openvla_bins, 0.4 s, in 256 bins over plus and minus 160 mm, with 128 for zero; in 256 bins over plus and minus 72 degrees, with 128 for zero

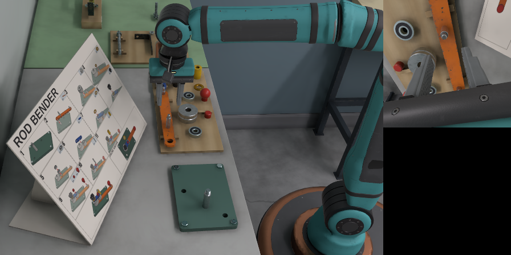R -60 -73 1286, -9 75 66, -99 2 -16, 41. Camera 899, 9 -75 -66

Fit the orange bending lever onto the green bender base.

125 153 149 128 128 128 95
